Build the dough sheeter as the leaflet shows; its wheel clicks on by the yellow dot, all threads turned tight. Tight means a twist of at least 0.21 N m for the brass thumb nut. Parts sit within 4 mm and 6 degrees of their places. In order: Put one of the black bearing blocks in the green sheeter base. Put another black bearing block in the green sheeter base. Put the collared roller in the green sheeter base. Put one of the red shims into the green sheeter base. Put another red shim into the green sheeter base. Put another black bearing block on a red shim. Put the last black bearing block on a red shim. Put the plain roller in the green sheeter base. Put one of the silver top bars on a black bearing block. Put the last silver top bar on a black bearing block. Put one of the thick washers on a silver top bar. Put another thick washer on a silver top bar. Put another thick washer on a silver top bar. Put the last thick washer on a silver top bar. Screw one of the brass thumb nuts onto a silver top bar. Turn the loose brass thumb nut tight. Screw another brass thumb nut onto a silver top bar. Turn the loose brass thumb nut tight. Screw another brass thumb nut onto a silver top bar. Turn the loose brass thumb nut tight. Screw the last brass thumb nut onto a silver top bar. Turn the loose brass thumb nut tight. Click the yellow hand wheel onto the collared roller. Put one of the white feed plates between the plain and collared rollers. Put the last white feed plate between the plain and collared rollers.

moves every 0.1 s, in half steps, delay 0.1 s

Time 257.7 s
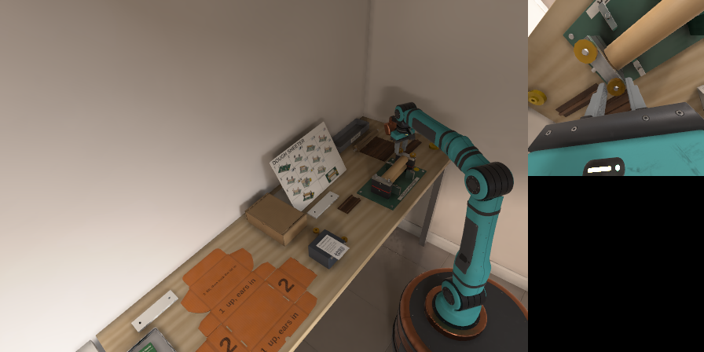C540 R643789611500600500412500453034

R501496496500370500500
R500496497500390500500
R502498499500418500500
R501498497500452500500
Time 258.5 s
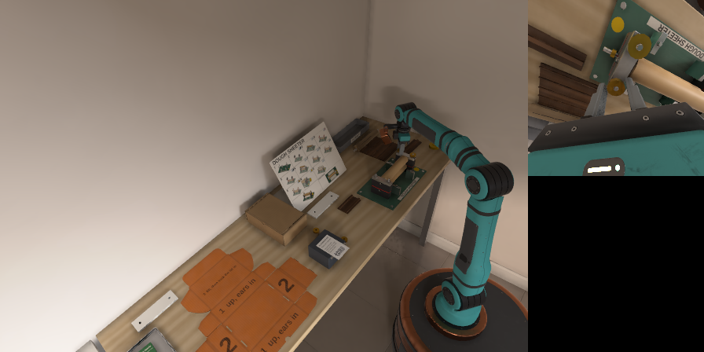C540 R643789611500600500490500400034

R500498496500538500486
R500498496500578500500
R500498498500606500500
R499498498500614500500
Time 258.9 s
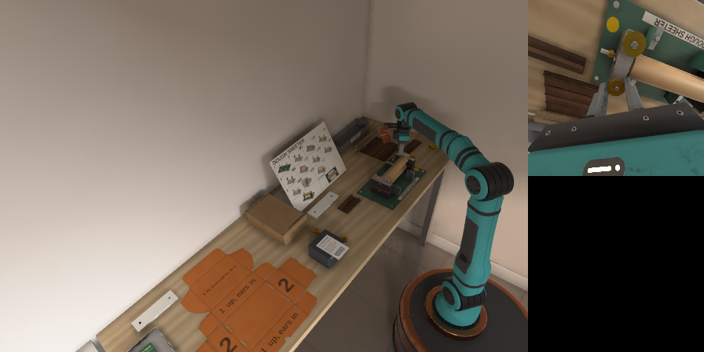C540 R643789611500600500471500404029

R501498497500614500500
R500498497500612500500
R501498499500596500500
R501498498500576500500
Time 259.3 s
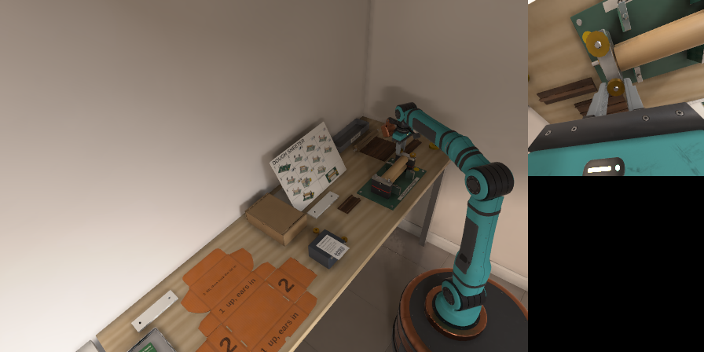C540 R643789611500600500417500444029

R501498498500562500500
R501498498500558500500
R500498498500556500500
R500498498500556500500
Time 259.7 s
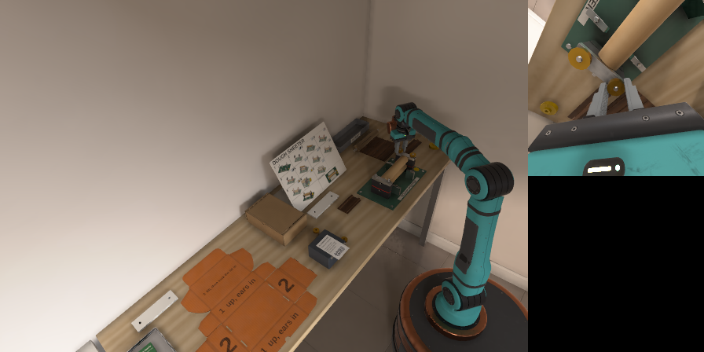C540 R643789611500600500401500485029

R500498498500556500500
R500498498500556500500
R500498498500556500500
R502498498500556500500
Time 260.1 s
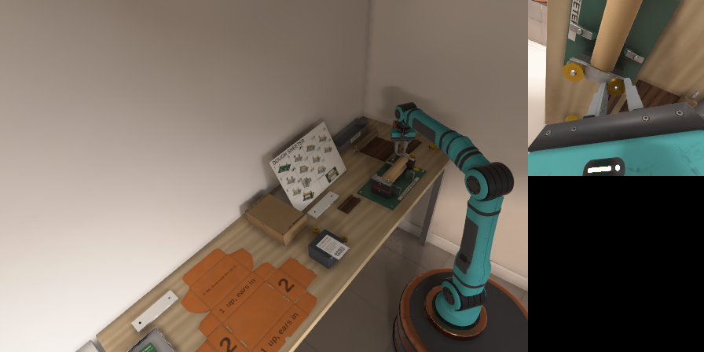C540 R643789611500600500402500519029

R501498498500558500500
R501498497500556500500
R501498497500556500500
R501498497500556500500
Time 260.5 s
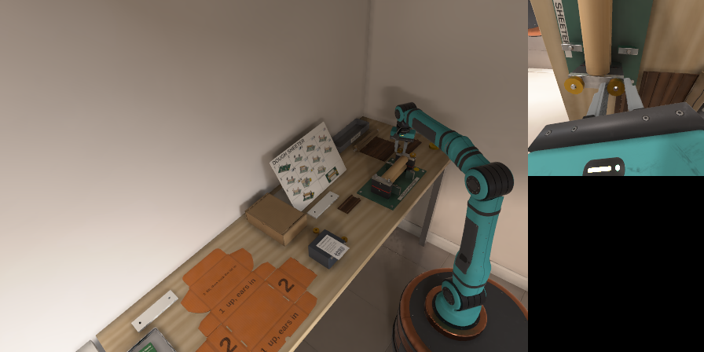C540 R643789611500600500414500552029

R500498497500556500500
R500498497500556500500
R500498497500556500500
R501498498500556500500
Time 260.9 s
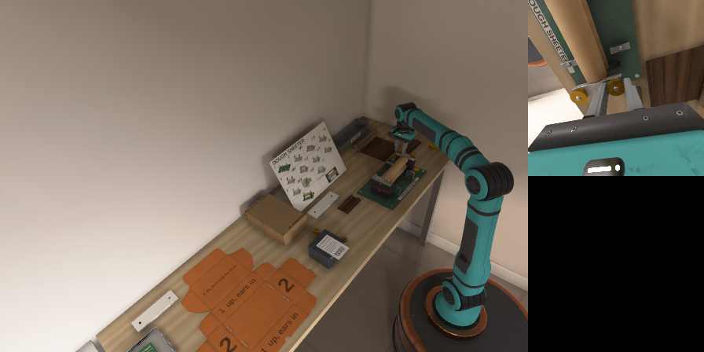C540 R643789611500600500437500577029

R501498498500556500500
R501498498500558500500
R501498498500558500500
R501498498500556500500
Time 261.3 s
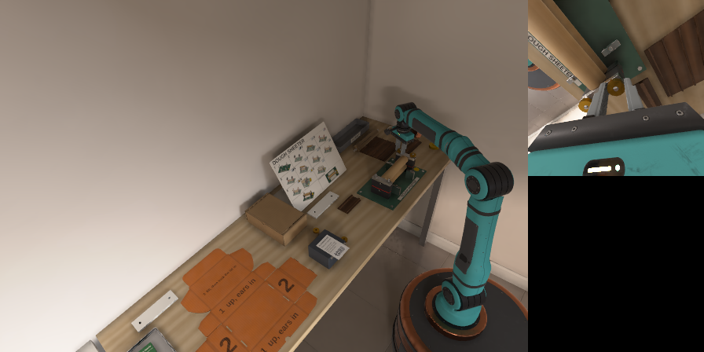C540 R643789611500600500466500594029

R501498498500544500500
R500498498500532500500
R500498498500522500490
R500498498500520500500
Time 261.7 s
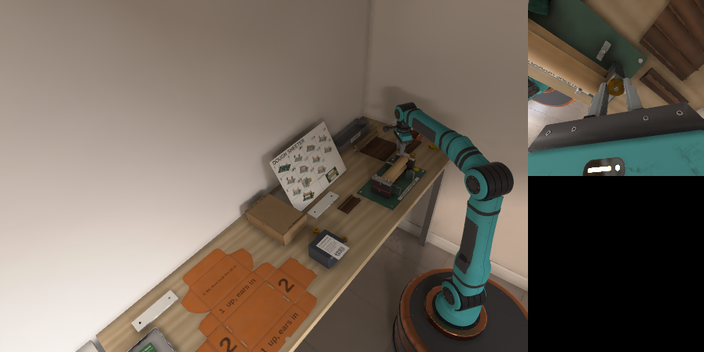C540 R643789611500600500494500600027

R500498498500496500500
hold
hold
hold
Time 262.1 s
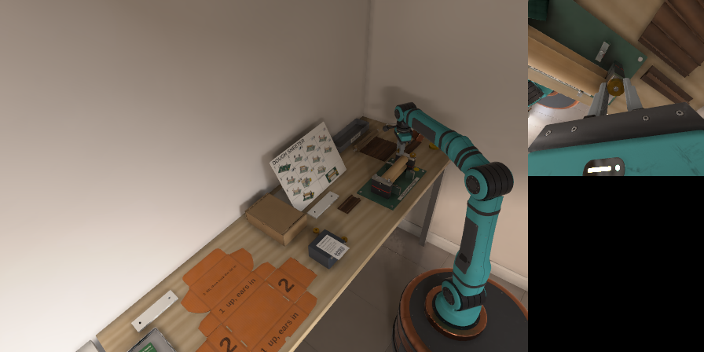C540 R643789611501600500497500600027

hold
R502498498500504500500
R502498498500512500500
hold
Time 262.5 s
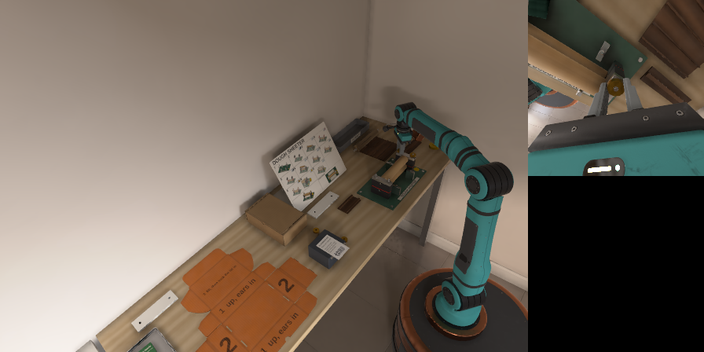C540 R643789611501600500497500600027

R502498498500510500500
hold
hold
hold
R500498498500502500510
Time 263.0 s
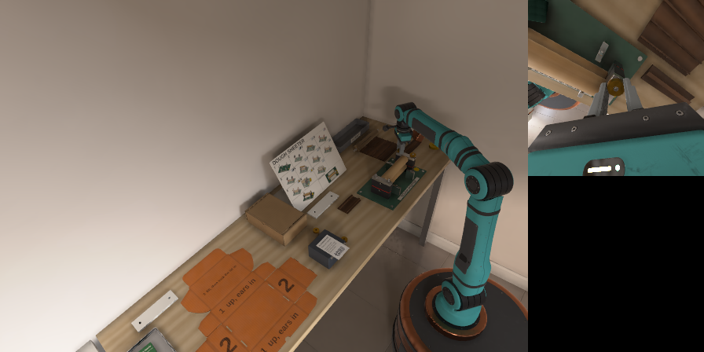C540 R643789611500600500501500600027

R500498498500502500507
hold
R502496496
R502486496
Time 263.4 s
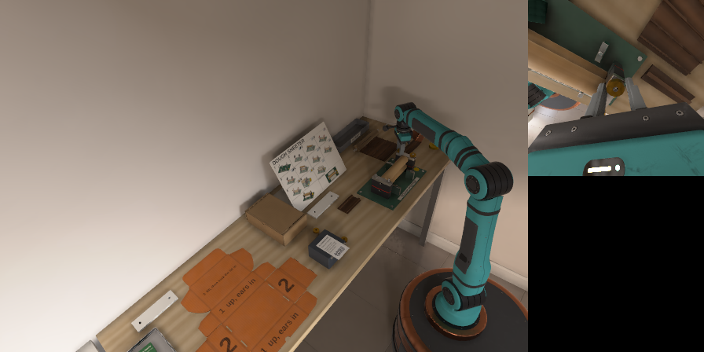C540 R643789611500600499501501600034

R500468496
R490450484500496500500
R471442462500488500500
R451452435500478500507
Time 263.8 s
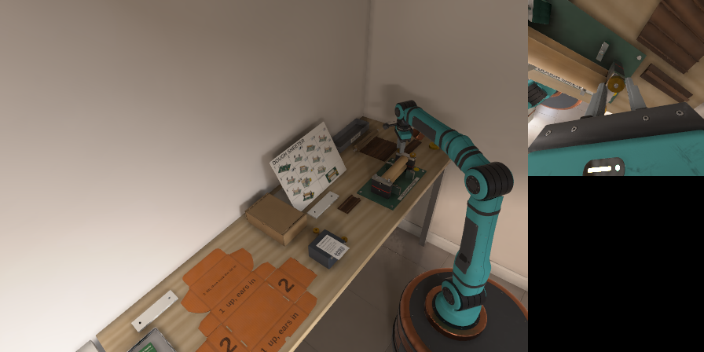C540 R642785611501600499501500600034

R431470411500466500500
R418490396500456500500
R412502391500448502500
R411506388500442502500
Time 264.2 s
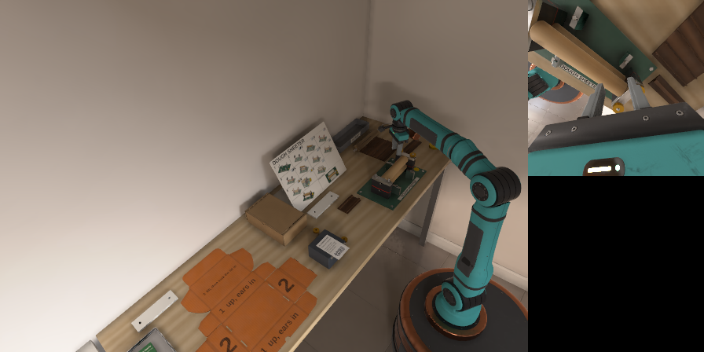C540 R632779598501600500483500599041

R413508389500436502500
R412510389499432502500
R413510389499428502500
R413510389499426502500
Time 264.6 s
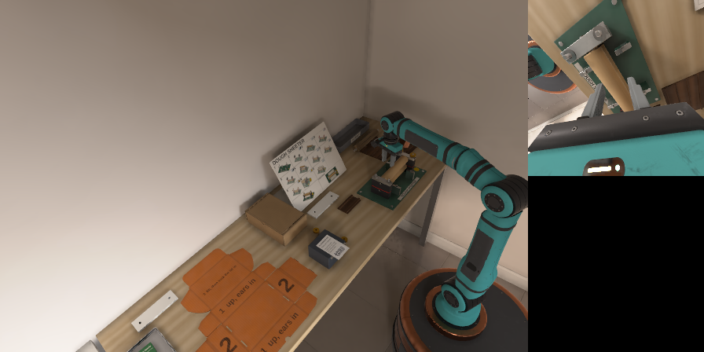C540 R616781578501600500448500586041

R412508388499424502500
R411508387499422501500
R411508386498422501500
R412510388499422503500
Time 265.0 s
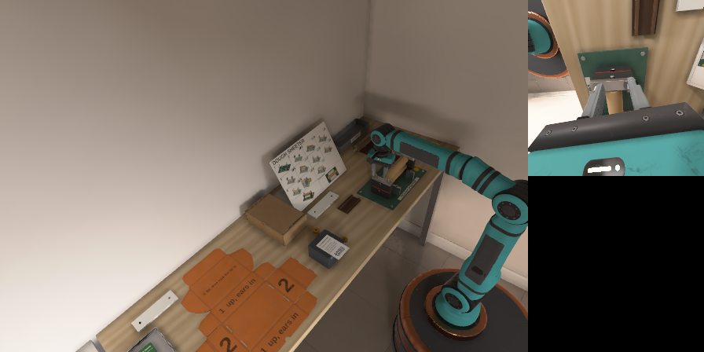C540 R600783559501600500416501554041

R411508390499422503500
R411510389499422503500
R410510388498422500500
R411510388498424502500
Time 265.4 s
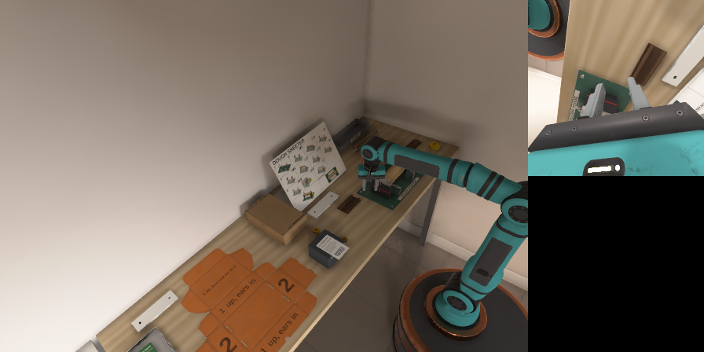C540 R585785540501600500400501509041

R413508390498428502500
R413510389498432502500
R411512388498436501500
R412522391499440502500
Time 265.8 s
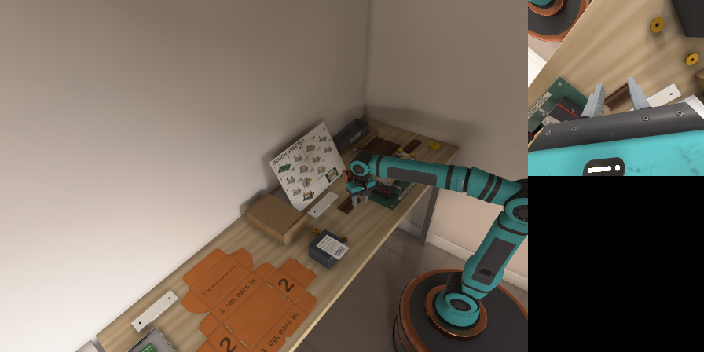C540 R569787521501600500406501465041

R416538397499446502500
R429564413499454502500
R447590433497464500500
R465598458499476502500
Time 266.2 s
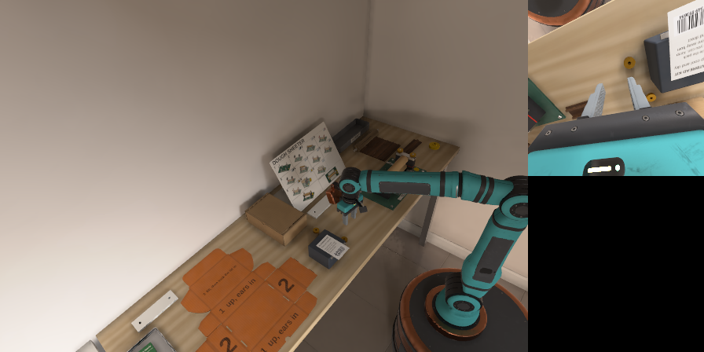C540 R555793503501600501423501436041

R484586479499488501500
R496558493
hold
R501508499
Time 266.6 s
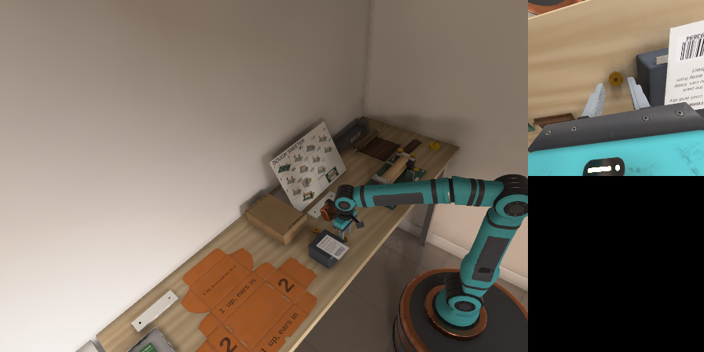C540 R550808497500600500431500428041

hold
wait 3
R501500501
hold
hold
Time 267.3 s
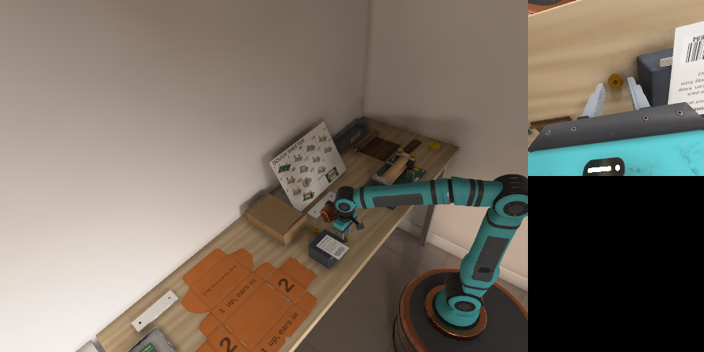C540 R550810497500600500430500428041

R501498501
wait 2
R501508501
R503518503500502500500
R503528503
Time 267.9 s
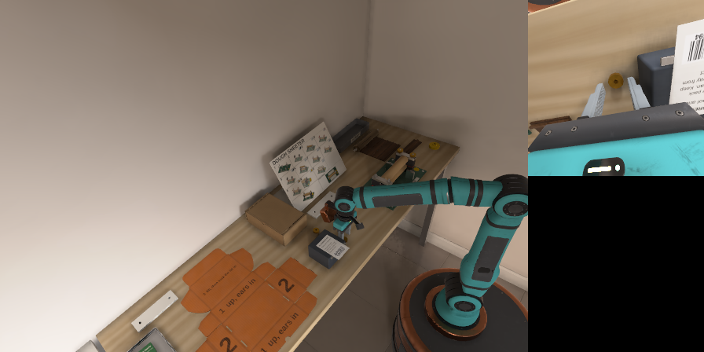C540 R550810498500600500430500428041

R501528501
R500522500
R501516499
hold
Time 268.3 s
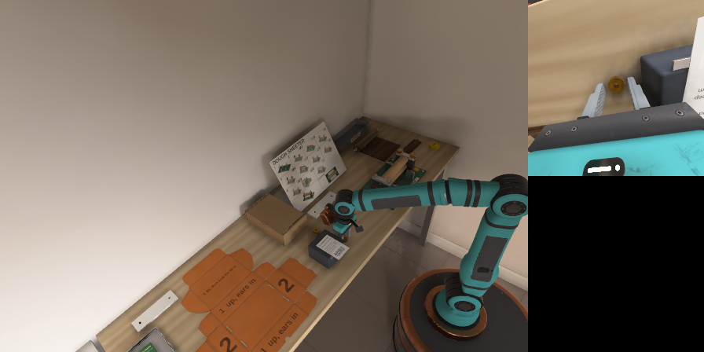C540 R550815498500600500430500429041

hold
hold
R501498501500500500482
hold
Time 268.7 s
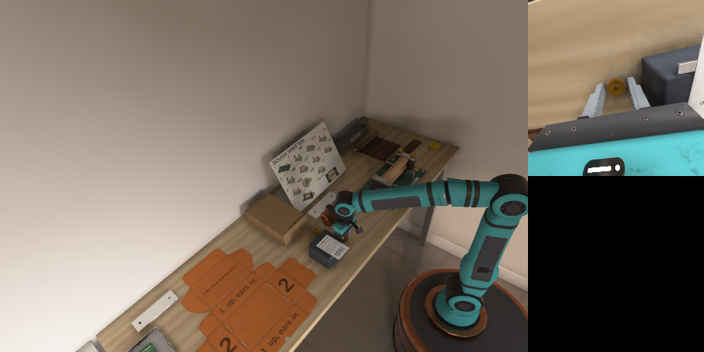C540 R550816498500600500430500429041

hold
R501498499
hold
R501498499501500501493
R501498499501500501504
hold
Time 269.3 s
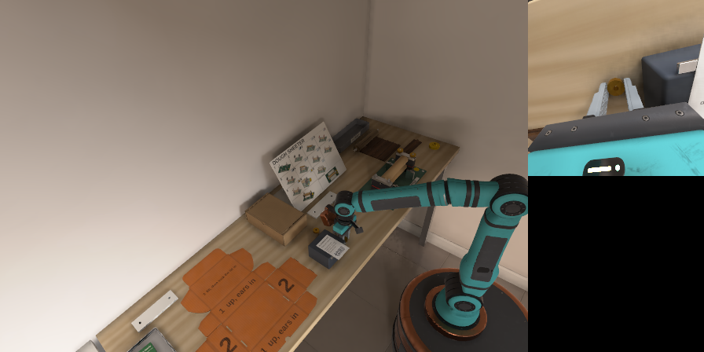C540 R550816498500600500430500429028

hold
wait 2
R504480501
R508462506499496501500
R528446526499478501500
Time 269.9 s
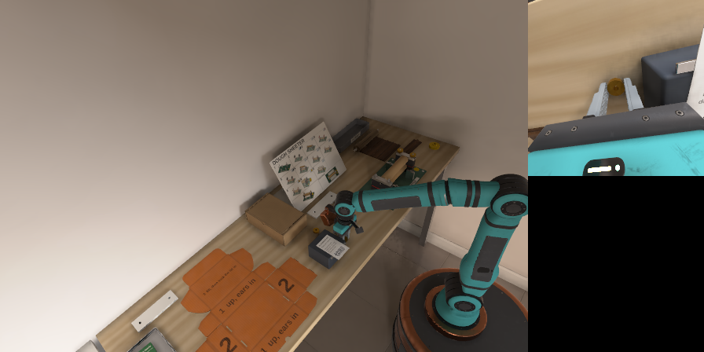C540 R550815498500600500430500429028

R552444547500456500500
R575446570500430500500
R588448581500412500500
R591450583500400500500
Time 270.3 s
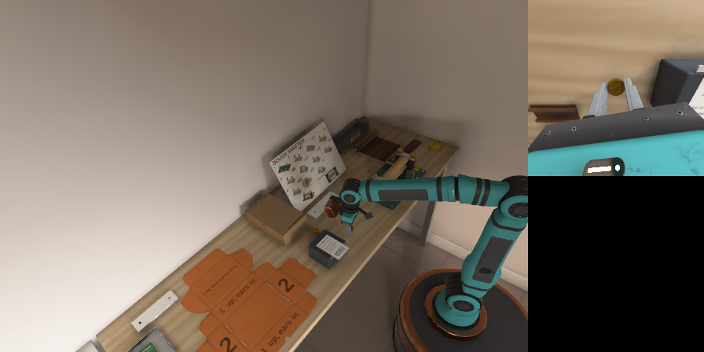C540 R559806507499600499454499411028

R586454578502396499500
R581458574502394499500
R577460571502392500500
R576460569502392498500
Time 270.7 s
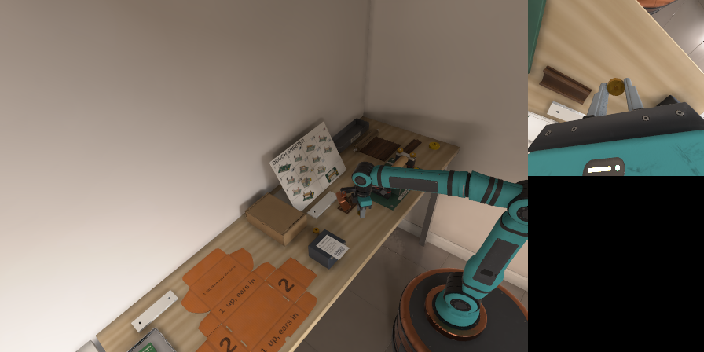C540 R574798521499600499515499401028

R576460569502392499500
R575462568501392498500
R577460569501392498500
R578460572501394499500
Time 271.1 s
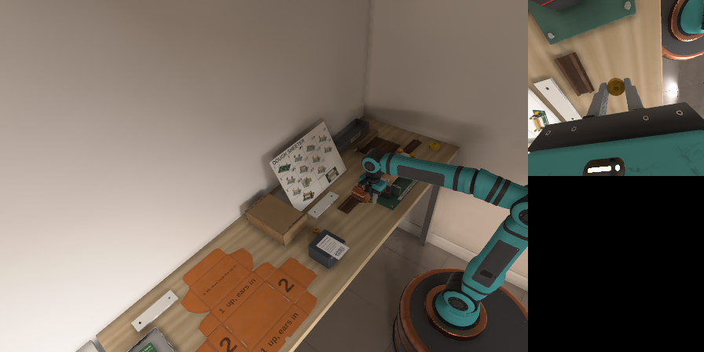C540 R587792533500600499572500431028

R583456577502394499500
R588456581502396499500
R588456580502404499500
R585460579502416500500
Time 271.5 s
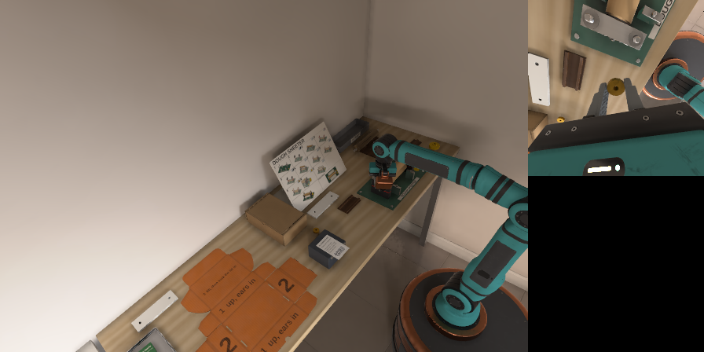C540 R601784546499600499599501488028

R569474563502440498500
R549496544500464498500
R527508523500484498500
hold
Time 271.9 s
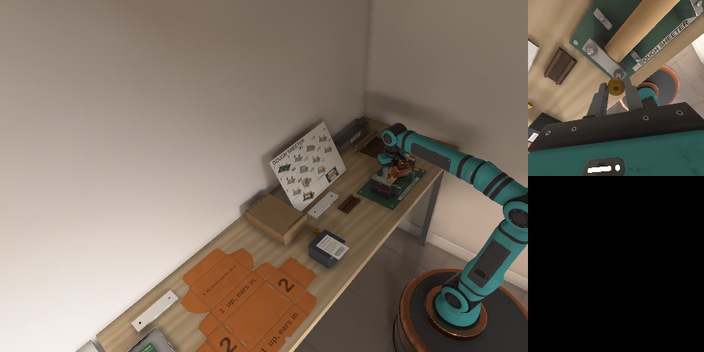C540 R612781557500600499597500522028

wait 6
R501498496
hold
hold
hold
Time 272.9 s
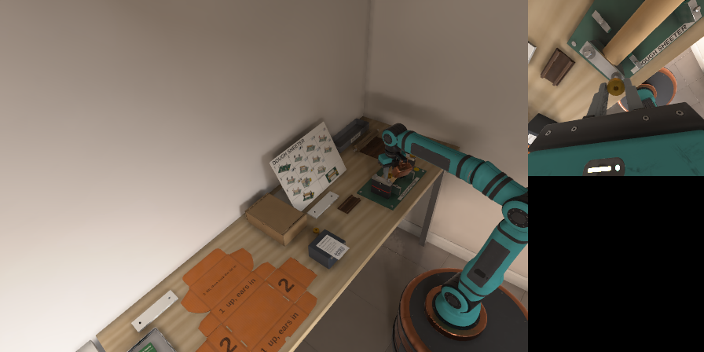C540 R613782557500600500597500524028

R500506498
R501514496502498500500
R503520497
R503518497
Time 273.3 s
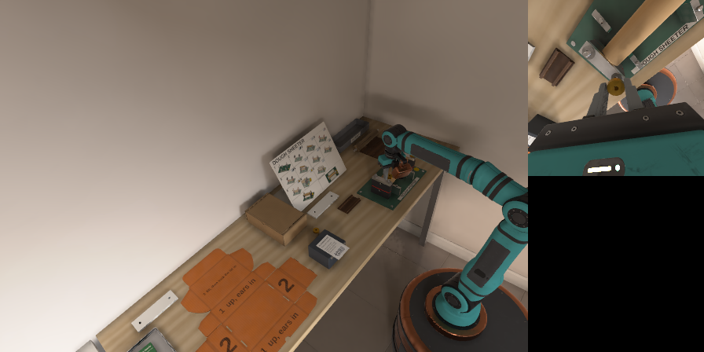C540 R613784557500600500597500524028

R502518499500500500500
R500516498
R500514498
R500508498
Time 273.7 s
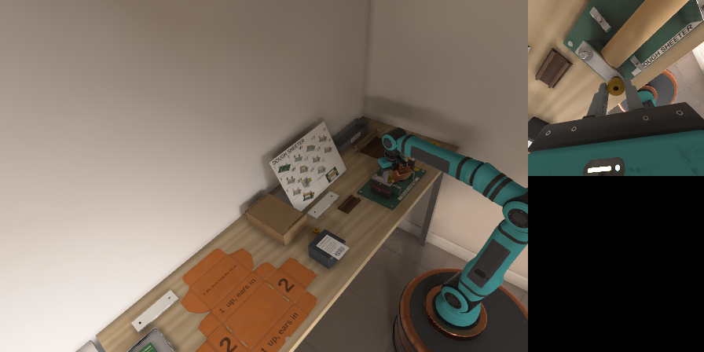C540 R613787557500600500597500524028

hold
hold
R500498498500546500500
R500498498500590500500
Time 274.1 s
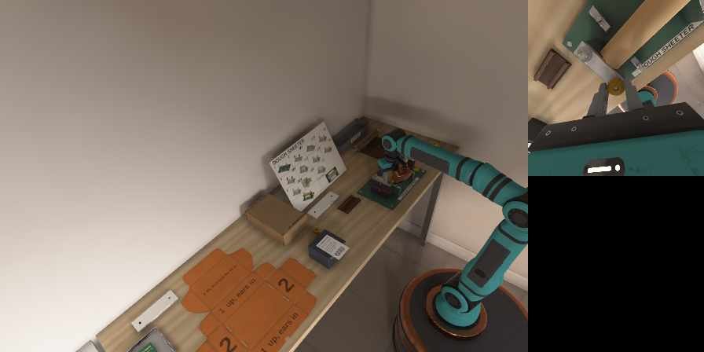C540 R613788557500600500597500523028

R500498498500624500500
R502498498500630500500
R502498498500632500500
R501498497500632500500
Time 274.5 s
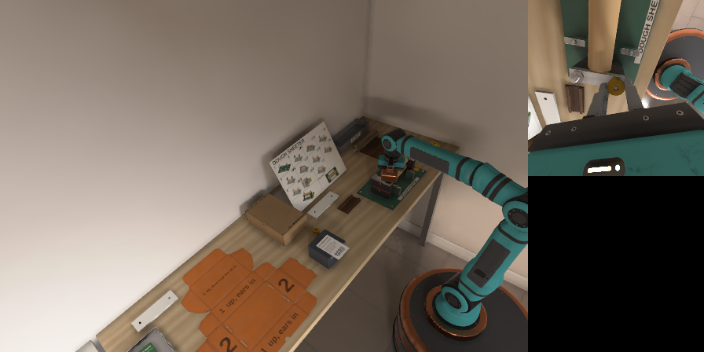C540 R613788557500600500589500454028

R502498499500634500500
R501498499500634500500
R502498497500634500500
R501498496500632500500
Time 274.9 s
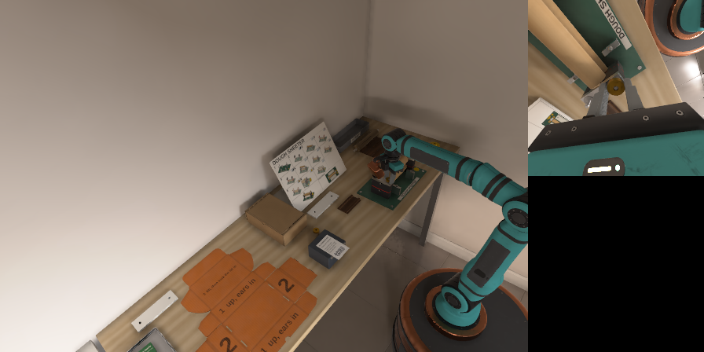C540 R613788557500600500527500404028

R503498496500632500500
R502498498500632500500
R502498498500634500500
R501498497500634500500
